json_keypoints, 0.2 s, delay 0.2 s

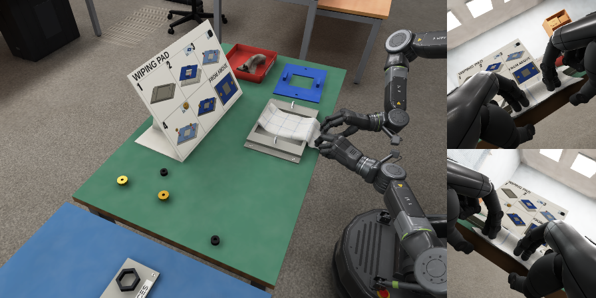R 456 -14 -2, 68 32 -65, 64 17 75, 26, tips 15 27 124, 24 67 125, 7 68 126, -10 40 66, -21 39 60. L 456 65 -1, 68 -34 -65, -64 18 -75, 26, tips 15 -26 124, 23 -67 125, 6 -67 125, -10 -40 66, -22 -39 60. Base. Camera 467 858 720, 28 -65 -71, -92 -40 0
{"right": {"points": [374.1, -52.9, 76.4, 441.6, -17.9, -19.2, 470.9, -10.2, 15.3], "thumb": [15.2, 26.7, 124.0], "index": [23.6, 67.2, 125.3], "middle": [6.7, 67.9, 125.5], "ring": [-9.9, 40.0, 66.0], "little": [-21.2, 39.1, 59.5]}, "left": {"points": [375.2, 105.5, 77.1, 441.9, 68.7, -18.4, 471.1, 60.5, 16.1], "thumb": [15.0, -26.2, 124.5], "index": [23.5, -67.2, 125.0], "middle": [6.2, -67.2, 125.1], "ring": [-9.8, -40.1, 66.0], "little": [-21.5, -39.1, 59.7]}, "base": [0.0, 0.0, 0.000]}

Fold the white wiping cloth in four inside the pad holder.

{"right": {"points": [371.6, -54.2, 77.7, 442.3, -18.5, -14.2, 465.1, -12.5, 12.6], "thumb": [15.2, 30.4, 124.1], "index": [23.6, 62.3, 125.3], "middle": [6.6, 60.8, 124.9], "ring": [-9.8, 40.1, 66.6], "little": [-20.5, 39.1, 59.6]}, "left": {"points": [371.9, 105.4, 78.4, 442.1, 67.6, -12.9, 464.2, 61.4, 13.2], "thumb": [15.1, -33.2, 124.6], "index": [23.5, -63.2, 125.0], "middle": [6.1, -61.8, 125.3], "ring": [-9.2, -40.2, 66.1], "little": [-21.2, -39.8, 59.3]}, "base": [0.1, -0.1, 0.000]}
